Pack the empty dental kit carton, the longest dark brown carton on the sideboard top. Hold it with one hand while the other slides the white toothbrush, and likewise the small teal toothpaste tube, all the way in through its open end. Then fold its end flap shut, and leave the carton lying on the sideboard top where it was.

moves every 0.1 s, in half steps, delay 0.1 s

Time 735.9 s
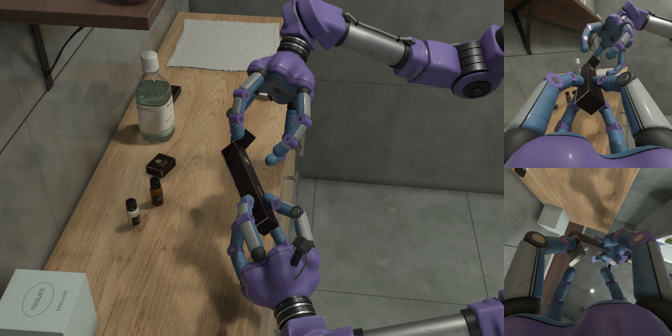C538 R503663476466553422578469446077t500456677i553500679m500553679r447500679 L504674443471480593581443513027t500526679i525500680m500479679r474500680

R490504512494494501500t500494501
Rt500493501
Rt500494501
R500500500500500500500
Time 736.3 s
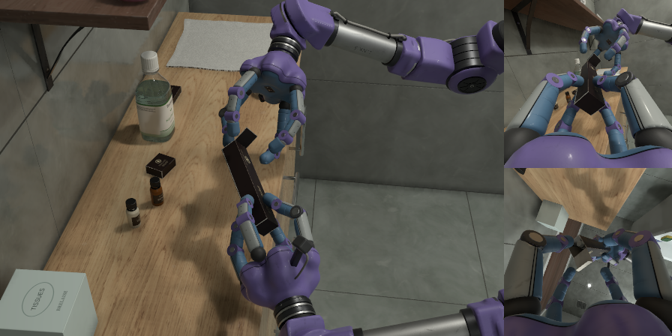C538 R502663477468550420580468449085t500449678i553500679m500553679r447500679 L504674443471479593581443513027t500526679i525500680m500479679r474500680

hold
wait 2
R503500499
R506500494503502499500
R506500490503504499500
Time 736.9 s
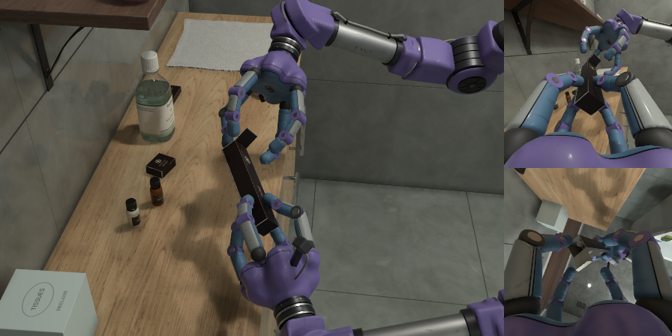C538 R502664477468551420579468448086t500448679i553500679m500553679r447500679 L504674443471479593581443513027t500526679i525500680m500479679r474500680

R506500490503504499500
R506500490503504499500
R506500490503504499500
R506502490
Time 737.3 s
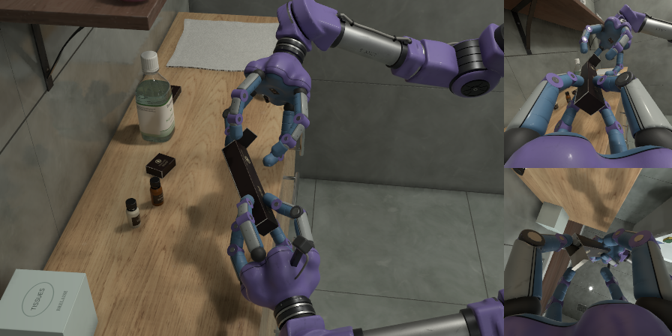C538 R503663475466553422578469445086t500448679i553500679m500553679r447500679 L504674443471479593581443513027t500526679i525500680m500479679r474500680

R505504489
R505502489
R503500488
R502500489
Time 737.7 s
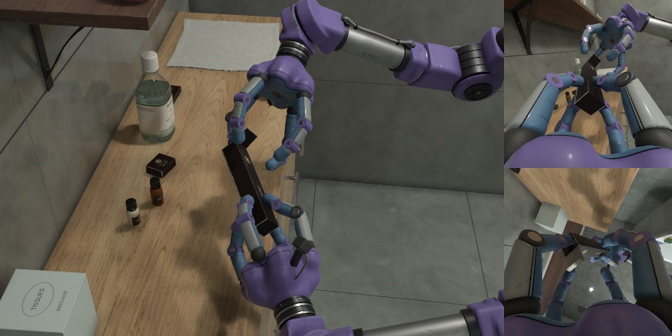C538 R504664473466553422577469445086t500448679i553500679m500553679r447500679 L504674443471479593581443513027t500526679i525500680m500479679r474500680

R503502488
R503502488
R504502490
hold
